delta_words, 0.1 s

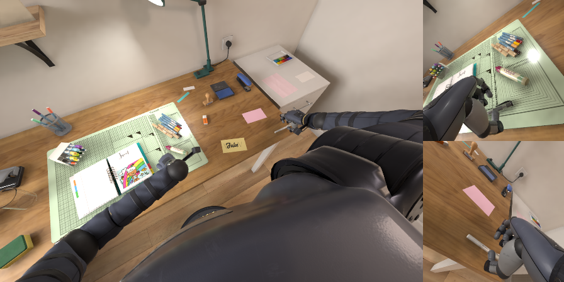R 400 701 492, 5 99 12, -46 -8 88, 14, tips 17 26 107, 17 67 107, 7 44 74, -10 40 66, -21 40 59. L -171 694 256, 3 100 1, 72 -2 -69, 18, tips 17 -24 106, 17 -70 108, 6 -43 74, -10 -41 66, -22 -39 60. Camera 1486, 0 87 49, 100 0 0

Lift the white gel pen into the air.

R right 2 down 10 away 4 tipnear 4 tipleft 2 close 1t500500500i500500500m500500499r500500500l500500500 L right 5 up 16 away 3 tipaway 1 ccw 1 tipright 3 open 1t500500500i500500500m500500500r500500500l500500500
